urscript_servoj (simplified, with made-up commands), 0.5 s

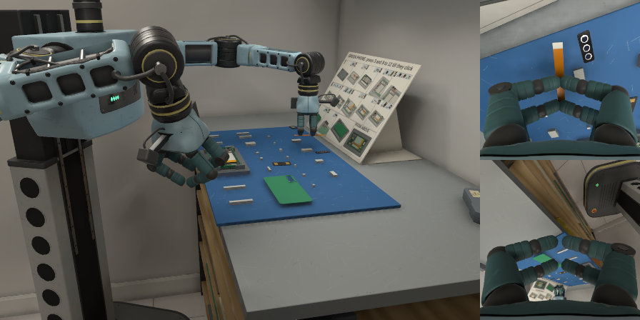R joints 78 85 -66 112 108 -88 -140, 418 -320 139, 7 33 -94, -98 19 0, 4, tips 19 -10 109, 19 10 109, -19 9 109, -19 -10 109. L joints 87 51 -90 80 -92 87 -53, 545 305 39, 0 0 -100, 13 -99 0, 0, tips 19 6 108, 19 -7 108, -19 -7 108, -19 5 107. Torso joints 650. Base. Camera 651 -918 401, -23 91 -33, 97 24 -1
right: servoj([1.3541, 1.4754, -1.1584, 1.9563, 1.8929, -1.5374, -2.4505])
right: rq_move(246)
right: set_thumb([0.019, -0.010, 0.109])
right: set_index([0.019, 0.010, 0.109])
right: set_middle([-0.019, 0.009, 0.109])
right: set_ring([-0.019, -0.010, 0.109])
left: servoj([1.5132, 0.8879, -1.5722, 1.4015, -1.5972, 1.5174, -0.9290])
left: rq_move(255)
left: set_thumb([0.019, 0.006, 0.108])
left: set_index([0.019, -0.007, 0.108])
left: set_middle([-0.019, -0.007, 0.108])
left: set_ring([-0.019, 0.005, 0.107])
set_torso([0.650])
set_base([0.000, 0.000, 0.0000])

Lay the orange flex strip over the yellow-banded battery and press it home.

right: servoj([1.3541, 1.4764, -1.1584, 1.9573, 1.8932, -1.5370, -2.4507])
right: set_index([0.019, 0.011, 0.109])
right: set_middle([-0.019, 0.010, 0.109])
left: servoj([1.5111, 0.9243, -1.5740, 1.5330, -1.6028, 1.5197, -0.9632])
left: set_thumb([0.019, 0.003, 0.106])
left: set_index([0.019, -0.002, 0.104])
left: set_middle([-0.019, -0.002, 0.104])
left: set_ring([-0.019, 0.002, 0.104])
set_base([0.000, 0.000, -0.0003])
